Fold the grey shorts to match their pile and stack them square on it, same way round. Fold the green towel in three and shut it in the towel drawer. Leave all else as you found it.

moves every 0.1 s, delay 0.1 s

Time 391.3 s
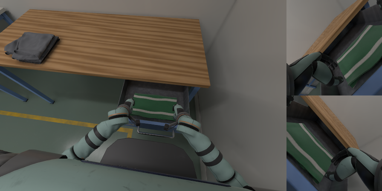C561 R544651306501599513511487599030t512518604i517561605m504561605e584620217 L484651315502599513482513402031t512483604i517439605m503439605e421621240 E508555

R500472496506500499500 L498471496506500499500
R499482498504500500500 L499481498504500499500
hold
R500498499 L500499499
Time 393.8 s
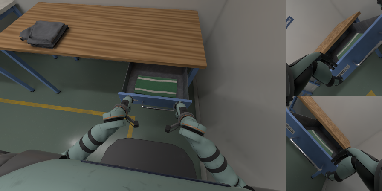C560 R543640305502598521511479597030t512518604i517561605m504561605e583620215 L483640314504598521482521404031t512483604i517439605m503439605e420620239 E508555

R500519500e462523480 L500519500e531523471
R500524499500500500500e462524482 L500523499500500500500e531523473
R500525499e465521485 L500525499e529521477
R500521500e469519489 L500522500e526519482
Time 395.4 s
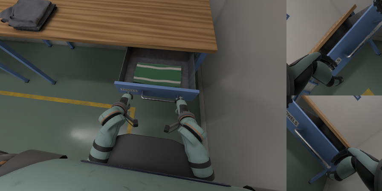C565 R540637298503594533509467594024t513523604i517558605m504560605e557617192 L482638304504598520482521404031t512483604i517439605m503439605e446617208 E508555

R495500510512499500500t500499501i500499501m500496500e520501505
R494500510512499500500t500502501i500497501m500496501e517501507
R494500510512498499500i500496500m500496500e514501507
R495501511512498499500t500504500i500495500m500496500e511501509
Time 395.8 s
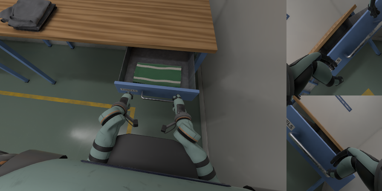C565 R538637303504587549507451587016t513526604i517555605m504555605e566618194 L482637304504598520482521404031t512483604i517439605m503439605e446617208 E508555

R494501512512499500500t500505500i500494500m500495500e508502510
R494502513511499499500m500495500e506503512
R494502513511499499500t500507498i500495498m500498499e504503513
R495501512512499500500t502517493i500489495m500494497e501502510
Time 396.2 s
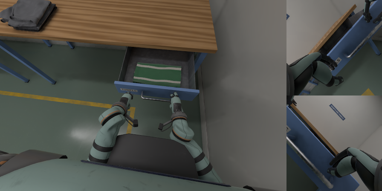C565 R536638309504577564504436577006t513530605i517549606m504549605e570619199 L482638304504598520482521404031t512483604i517439605m503439605e445617208 E508555

R497501510511499500500t500504500i500495500m500495500
R499500508i500500502m500497501
R500499507502500500500i500498501m500498501
R501499507t501504499i500496499
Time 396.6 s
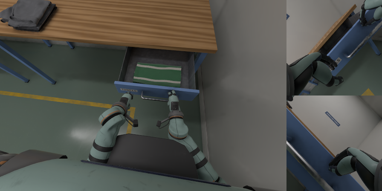C565 R534639315503567574503426567000t513535604i518545606m504544605e570620203 L482638304504598520482521404031t512483604i517439605m503439605e446617208 E508555

R502499507t502517492i499487494m500496498
R502499508t502521491i498485494m500496498
R502499509t501511496i499492497m500499500e506501511
R502499511t501501500i498498500m500503502e509501515
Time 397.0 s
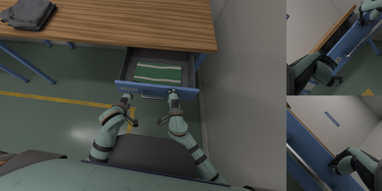C565 R535639318503566575503425566000t512538603i519542605m504539603e570620206 L482638304504598520482521404031t512483604i517439605m503439605e446617209 E508555

R502499513e507501516
R502499515500500500500t500501499i499498499e504501516
R502499515t500503499m500502501
R502499510
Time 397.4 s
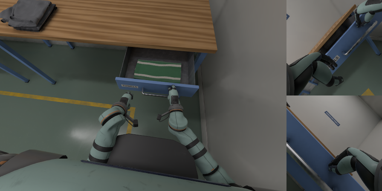C565 R535639323503566575503425566000t512535604i518542606m504540604e572621212 L482638304504598520482521404031t512483604i517439605m503439605e445617208 E508555

hold
hold
R500499500t500504498
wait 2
R501499509
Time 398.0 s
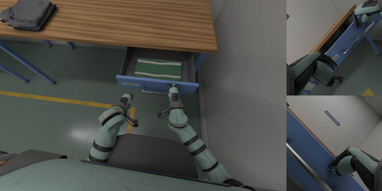C565 R536639325503566575503425566000t512535604i518541605m504540604e572621214 L482638304504598520482521404031t512483604i517439605m503439605e445617208 E508555

R502499518
R503499522500500500500i500501500
R503499523t500504499
R504499525i501501500
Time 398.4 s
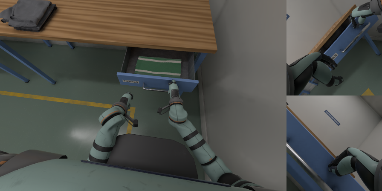C565 R537639330503566575503425566000t512534604i518540605m504539603e572621220 L482638304504598520482521404031t512483604i517439605m503439605e446617209 E508555

R504499525501500500500e506497527
R503499525e510495530
R504498526e506495528
R504498526
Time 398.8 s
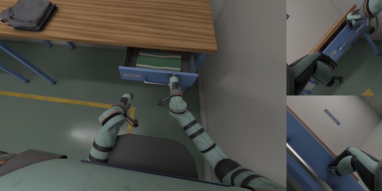C565 R538639341504565576503424565000t512534604i519540605m504539603e574620231 L482638304504598520482521404031t512483604i517439605m503439605e446617208 E508555

R503498526t500503498
R503498525 L499498499
R503498524
R503499524501500500500m499503502
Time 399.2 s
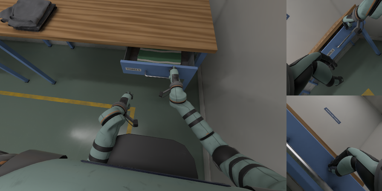C565 R540639354504565576503424565000t512534604i519540605m504539603e573618241 L482637304504598520482521404031t512483604i517439605m503439605e445617208 E508555

R503499524
R503499522
R503498521
R503498519
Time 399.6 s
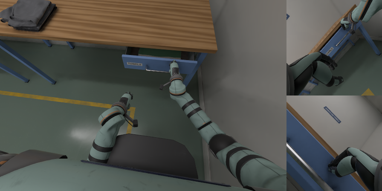C565 R542639364504564577503423564000t512534603i519540605m503539604e571615250 L482637304504598520482521404031t512483604i517439605m503439605e445617208 E508555

R503499517
R503499515
R503498514
R502498512501500499500
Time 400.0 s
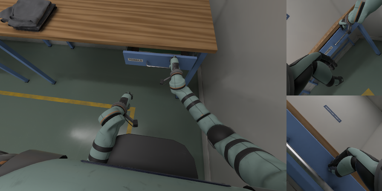C565 R543639372503564576503423564000t512534603i519540605m503539604e570611258 L482637304504598520482521404031t512483604i517439605m503439605e445617208 E508555

R502499510
R501499509500500500500
R501498509
R501498508i500502500
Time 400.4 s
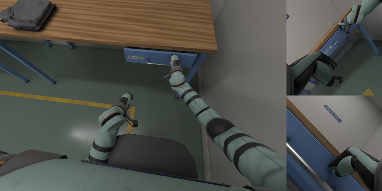C565 R544639377504564577503423564000t512534603i519540605m503539604e569608263 L482637304504598520482521404031t512483604i517439605m503439605e445616208 E508555

R501498506
R500499503
hold
hold
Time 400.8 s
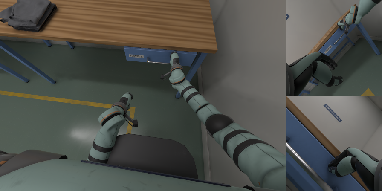C565 R544639380504564577503423564000t512534603i519540605m503539604e568606266 L482637304504598520482521404031t512483604i517439605m503439605e445616208 E508555

R500499501502500500500
R500500503504500500500
R500501503505500500500m500503501
R501500503505500500500
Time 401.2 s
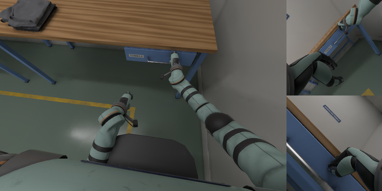C565 R544639381504562578503421562000t512534603i519540605m503539604e567605268 L482637304504598520482521404031t512483604i517439605m503439605e445616208 E508555

R500500503505500500500
R500500503505499500500
R500499502504499500500
R500499502m500502501
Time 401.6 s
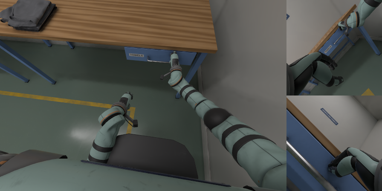C565 R545639382504555584503416555000t512534603i519540605m503539603e566603271 L482637304504598520482521404031t512483604i517439605m503439605e445616208 E508555

R500499502501500500500
R500498502501500499500
R500498502502500500500
R500498502
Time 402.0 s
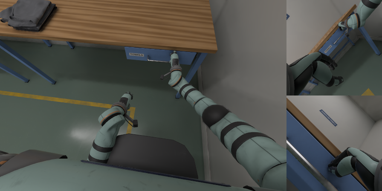C565 R545639383504552585502415552000t512534603i518540605m504539603e564601273 L482637304504598520482521404031t512483604i517439605m503439605e445616208 E508555

hold
Rt500503499
Ri501503501
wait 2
R500499501
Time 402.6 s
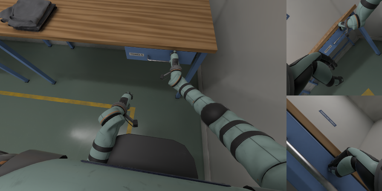C565 R545639384504551586503414551000t512533603i519539605m504539603e562600275 L482637304504598520482521404031t512483604i517439605m503439605e445617208 E508555

R500499502
hold
R500499503t499503499
Ri501504501
